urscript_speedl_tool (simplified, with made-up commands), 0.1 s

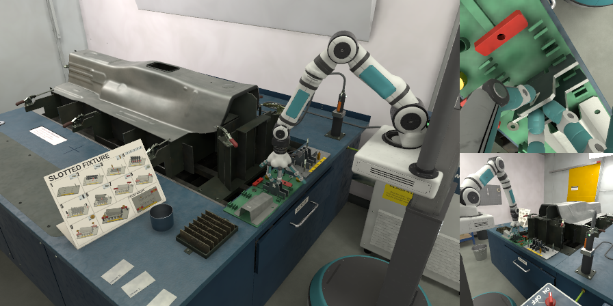R 218 915 1338, 0 100 0, -61 0 -79, 15, tips 0 -15 147, 112 -37 129, 9 12 147, -9 12 147, -113 -36 129. Base. Camera 996, 0 50 87, 100 0 0

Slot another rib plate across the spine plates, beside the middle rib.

speedl(in_tool([-0.002, 0.002, 0.003, 0.00, 0.00, 0.00]), a=5)
rq_move(234)
set_thumb([0.000, 0.010, 0.000])
set_index([0.000, 0.000, 0.000])
set_middle([-0.009, -0.010, 0.000])
set_ring([0.010, -0.009, 0.000])
set_little([0.000, 0.000, 0.000])
set_base([0.000, 0.000, 0.00])
